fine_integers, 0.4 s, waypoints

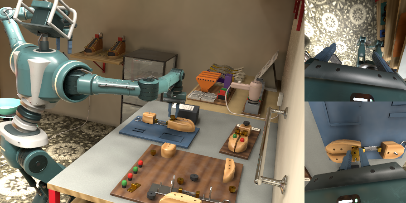R 524 -379 90, 0 0 -100, -60 80 0, 24. L 301 288 316, 0 0 -100, 0 -100 0, 110. Base. Camera -756 -1481 728, 68 66 -32, 72 -69 7
52386,-37933,8987,-9842,29799,-8,2354,30081,28847,31612,31415,0,2,11000,0,0,0

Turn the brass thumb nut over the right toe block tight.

52396,-37935,9015,-18131,25615,9,3902,30082,28848,31620,31416,1,5,11000,-3,-1,0
